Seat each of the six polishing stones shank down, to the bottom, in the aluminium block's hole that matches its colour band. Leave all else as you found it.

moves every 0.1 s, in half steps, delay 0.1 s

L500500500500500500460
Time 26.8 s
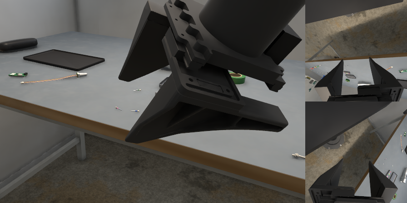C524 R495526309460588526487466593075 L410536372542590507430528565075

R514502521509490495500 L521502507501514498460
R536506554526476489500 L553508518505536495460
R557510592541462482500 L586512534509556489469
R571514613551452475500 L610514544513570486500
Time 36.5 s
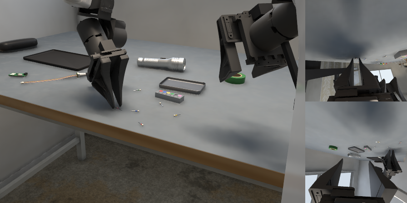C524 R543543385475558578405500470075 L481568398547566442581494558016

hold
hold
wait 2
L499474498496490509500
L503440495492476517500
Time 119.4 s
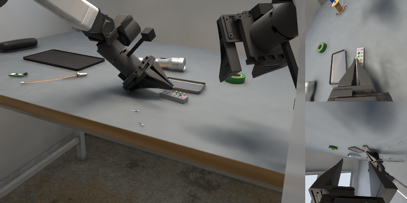C524 R543543385475558578405500470075 L514561417577563493460540417003

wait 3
L498522499
L499520498500502500500
L501522498
L498526501501502502500
L498530499501502502500
L496534495
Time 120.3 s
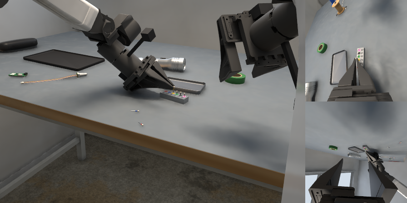C524 R543543385475558578405500470075 L515561417578563493460541418003

hold
hold
hold
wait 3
L498508499495496504500
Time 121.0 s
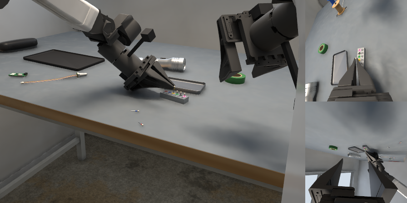C524 R543543385475558578405500470075 L515561417578562493460542419003

L501490502492494502500
L494508502491494505500
L495530495490496507500
L496534493
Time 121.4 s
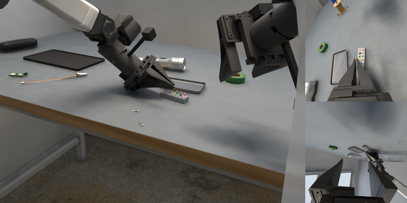C524 R543543385475558578405500470075 L515561417578562493461540417003

hold
L492534494
hold
L493534491
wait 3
L495484495514508504500
L498442499537518504500
L493432498556530507500
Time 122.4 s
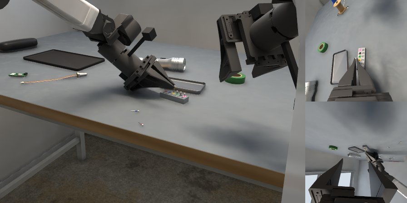C524 R543543385475558578405500470075 L515561417578563494460542418003

L495436497571540507500
L497448497579546507500
L498460494578548511500
L495474491575548514500
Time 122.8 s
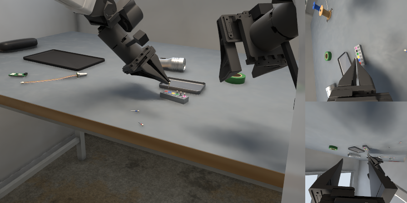C524 R543543385475558578405500470075 L512557415571570501439563452003

L490486486572550519500
L487492485569550522500
L485496483567550525500
L487496483566552527500
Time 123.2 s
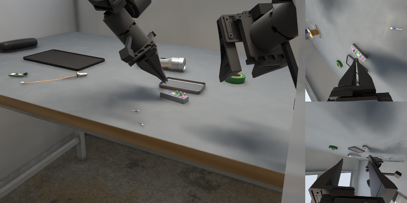C524 R543543385475558578405500470075 L511556413565575514424564508003

L487496485564552528500
L489496484564552528500
L489500484560550529500
L492506488553546527500
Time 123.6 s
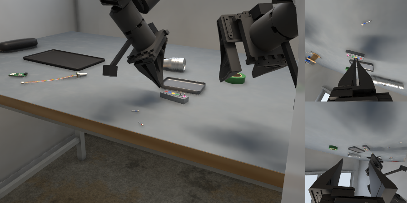C524 R543543385475558578405500470075 L508558410556579525426534558003

L495516489544540523500
L493536490528526517500
L493550491513512511500
L499536496505504505500
